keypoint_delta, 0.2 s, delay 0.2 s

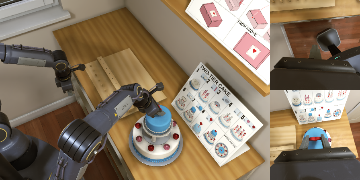R 93 949 648, 52 82 25, 44 0 -90, 41. L -326 1026 797, 1 100 0, 33 0 -94, 0. Base. Camera 1238, -1 78 62, 100 1 0

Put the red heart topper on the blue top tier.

R500515500493499513506500486 L500500500513501461486501537 B500500500
